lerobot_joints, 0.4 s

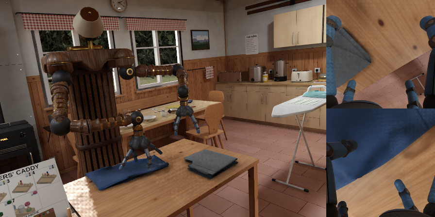R joints 24 59 -97 101 58 -89 75, 564 43 884, 0 0 -100, 100 7 1, 119, tips 0 -75 179, 145 0 158, 0 63 179, -146 0 157. L joints 86 88 -112 123 75 -73 50, 480 470 979, 0 0 -100, -98 -18 0, 195, tips 0 110 179, 110 0 179, 0 -110 178, -110 0 178. Torso joints 451. Base. Camera 1796 -564 1481, -82 53 -20, 56 82 -10
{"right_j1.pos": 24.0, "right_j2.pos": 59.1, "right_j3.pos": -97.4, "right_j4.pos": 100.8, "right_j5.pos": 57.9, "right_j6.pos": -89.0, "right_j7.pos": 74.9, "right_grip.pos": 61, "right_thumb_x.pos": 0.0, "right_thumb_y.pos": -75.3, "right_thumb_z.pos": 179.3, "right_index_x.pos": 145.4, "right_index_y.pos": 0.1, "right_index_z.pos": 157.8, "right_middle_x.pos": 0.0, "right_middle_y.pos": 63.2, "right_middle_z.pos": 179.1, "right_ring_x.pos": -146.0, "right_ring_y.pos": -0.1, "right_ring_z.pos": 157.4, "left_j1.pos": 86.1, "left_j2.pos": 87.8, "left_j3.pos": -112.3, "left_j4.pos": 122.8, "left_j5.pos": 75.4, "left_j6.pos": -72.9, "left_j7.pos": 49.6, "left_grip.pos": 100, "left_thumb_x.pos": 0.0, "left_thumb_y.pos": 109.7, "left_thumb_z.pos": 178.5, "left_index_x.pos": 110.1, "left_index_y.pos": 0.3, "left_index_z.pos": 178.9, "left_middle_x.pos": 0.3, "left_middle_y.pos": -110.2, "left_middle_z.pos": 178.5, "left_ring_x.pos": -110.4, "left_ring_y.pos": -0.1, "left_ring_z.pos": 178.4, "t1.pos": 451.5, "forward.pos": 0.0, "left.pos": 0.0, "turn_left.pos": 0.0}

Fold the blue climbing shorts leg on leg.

{"right_j1.pos": 22.2, "right_j2.pos": 60.1, "right_j3.pos": -98.1, "right_j4.pos": 100.6, "right_j5.pos": 58.8, "right_j6.pos": -87.7, "right_j7.pos": 67.8, "right_grip.pos": 44, "right_thumb_x.pos": 0.0, "right_thumb_y.pos": -58.2, "right_thumb_z.pos": 179.3, "right_index_x.pos": 145.7, "right_index_y.pos": 0.1, "right_index_z.pos": 157.5, "right_middle_x.pos": 0.0, "right_middle_y.pos": 43.3, "right_middle_z.pos": 179.1, "right_ring_x.pos": -146.5, "right_ring_y.pos": -0.1, "right_ring_z.pos": 157.2, "left_j1.pos": 86.1, "left_j2.pos": 87.9, "left_j3.pos": -112.2, "left_j4.pos": 122.8, "left_j5.pos": 75.4, "left_j6.pos": -72.9, "left_j7.pos": 49.6, "left_grip.pos": 100, "left_thumb_x.pos": 0.0, "left_thumb_y.pos": 109.9, "left_thumb_z.pos": 178.3, "left_index_x.pos": 110.2, "left_index_y.pos": 0.1, "left_index_z.pos": 178.7, "left_middle_x.pos": 0.2, "left_middle_y.pos": -109.5, "left_middle_z.pos": 179.3, "left_ring_x.pos": -110.4, "left_ring_y.pos": -0.1, "left_ring_z.pos": 178.4, "t1.pos": 451.3, "forward.pos": 0.0, "left.pos": 0.0, "turn_left.pos": 0.0}
